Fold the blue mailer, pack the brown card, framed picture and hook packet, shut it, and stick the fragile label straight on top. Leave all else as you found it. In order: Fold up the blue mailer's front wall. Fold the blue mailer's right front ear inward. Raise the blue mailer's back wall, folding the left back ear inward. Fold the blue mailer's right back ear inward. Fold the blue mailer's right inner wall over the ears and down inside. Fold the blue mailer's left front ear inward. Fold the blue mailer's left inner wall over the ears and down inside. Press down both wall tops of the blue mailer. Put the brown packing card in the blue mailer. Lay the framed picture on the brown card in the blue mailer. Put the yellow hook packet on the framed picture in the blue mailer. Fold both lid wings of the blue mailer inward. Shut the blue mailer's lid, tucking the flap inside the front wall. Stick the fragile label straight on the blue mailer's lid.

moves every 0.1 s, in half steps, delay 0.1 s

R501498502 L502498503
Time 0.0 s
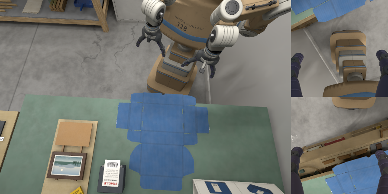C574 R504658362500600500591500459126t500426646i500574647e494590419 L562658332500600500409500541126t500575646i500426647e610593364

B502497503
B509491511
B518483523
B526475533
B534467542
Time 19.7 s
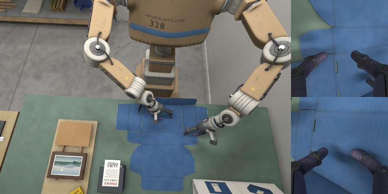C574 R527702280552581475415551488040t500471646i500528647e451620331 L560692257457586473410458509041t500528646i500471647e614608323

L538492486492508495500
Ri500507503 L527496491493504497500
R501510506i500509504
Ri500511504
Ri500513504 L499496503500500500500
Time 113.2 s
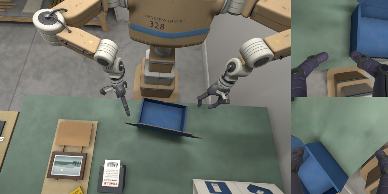C574 R465682295506589454457544579126t500427647i500574647e416603344 L575671292481590461402484509039t500528646i500472646e635594335

R380500509526544473500t500499500 L583474546524498481500e520470530
R382500512522538475500t500501500 L560480534519498484500e511470522
R383500514520536479500 L540486525513500490500e500472516
R385500515521534481500 L532490518509500492500
R384500516521534481500 L529490518508500493500
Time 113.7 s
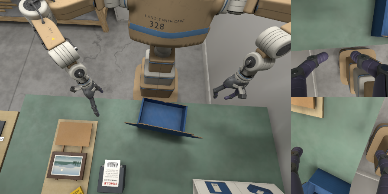C574 R433683298514594470499530595126t500426646i500574647e398607363 L592667302493597476400494508039t500528646i500472646e642587344

R388500515519532482500 L519492512507500496500
R389500517518532483500e492496514
R392502518518530483500
R400500515516528484500
R417500512513524487500
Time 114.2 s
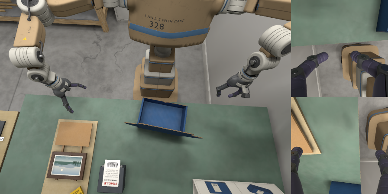C574 R404684303525595481530511595126t500426646i500574647e394608370 L595666304495598479400497507039t500528646i500472646e643585345

R441500510511518491500
R456498508509514495500e531494458
R466498506507512496500e526494461
R480496505e521498473
R495496503
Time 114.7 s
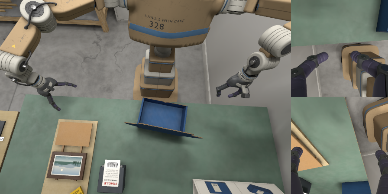C574 R390685305531594485544500590126t500426646i500574647e399607361 L595666303495598480400497507039t500528646i500472646e643585345

hold
hold
hold
hold
R505496504 L504500502
R507496503 L505500501
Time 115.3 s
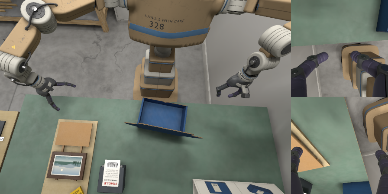C574 R390684305531594485544500590126t500426646i500574647e399607360 L595666303495598480400497507039t500528646i500472646e643585345

R507496503
hold
hold
hold
B500494508
B499484522
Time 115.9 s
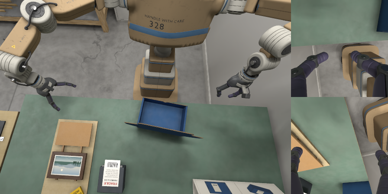C574 R390684305531594485544500590126t500426646i500574647e399607361 L596666303495598480400497507039t500528646i500472646e643585345

B497472539
B497462552
B497454564
B497449570
B496449571
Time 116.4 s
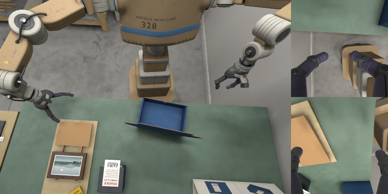C574 R392684287532594490530500595126t500426646i500574647e392607343 L595666316498598479400497492039t500528646i500472646e635585365

B496452567
B497457560
B497466546
B498477530
B499490513
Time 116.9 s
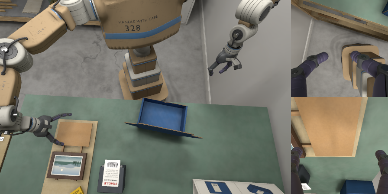C574 R397685261534594497508500600126t500426646i500574647e386607316 L589666335503598479405497470039t500528646i500472646e618586392

hold
hold
hold
hold
hold
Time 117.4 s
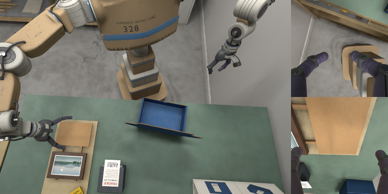C574 R399684258534594498506500600126t500426646i500574647e385607313 L589666337504598479405497468039t500528646i500472646e616586394

hold
hold
R504526500
R505558497500498500500
R503566498
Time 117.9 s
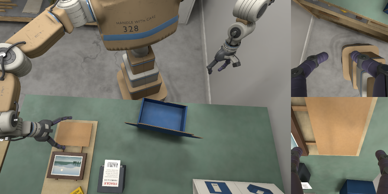C574 R399686258534594498506500600126t500425646i500574647e386608313 L588666337504598479405497468039t500528646i500472646e616585394

R502556499
R501548502
R502540503
R500522504
hold
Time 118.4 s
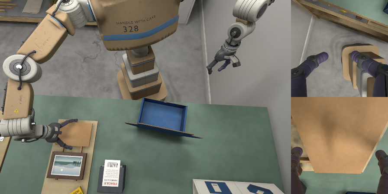C574 R399702257534594499505499600126t500425646i500574647e389617311 L588666337504598479405497468039t500528646i500472646e616585394

hold
R502496503
hold
Rt500505500i500495500
hold
Rt500505500
Ri500501500
Rt500503502i500494502
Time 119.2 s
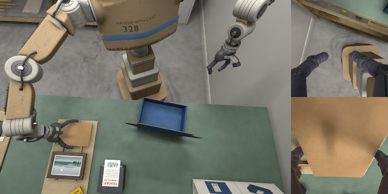C574 R399703257534594498505500600123t500430646i500570646e389618311 L588666337504598479405497468039t500528646i500472646e616585394

Rt500506503i500487504
Rt500508503i500483504
Ri500485503
Rt500509502
Ri500487503
R502492503
R503466505
